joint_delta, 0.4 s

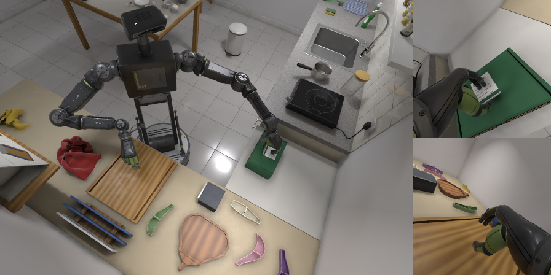R joints 43 56 -79 133 -12 -71 92, 449 -162 128, 46 11 -88, 89 -3 46, 48, tips 14 15 124, 24 78 125, 6 78 125, -10 40 66, -21 39 60. L joints 65 62 -68 52 65 -59 37, 539 610 107, -10 -10 -99, -73 -67 15, 41, tips 15 -18 124, 24 -73 125, 6 -74 125, -10 -40 66, -21 -39 60. Torso joints 461. Base. Camera 976 -26 1240, -46 22 -86, 28 95 9

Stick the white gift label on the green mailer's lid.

R500500500501499499500500t500500500i500500500m500500501l500500500 L510474505445523480456498t500498500i500501500m500501500r500500500l500500500 B500500500
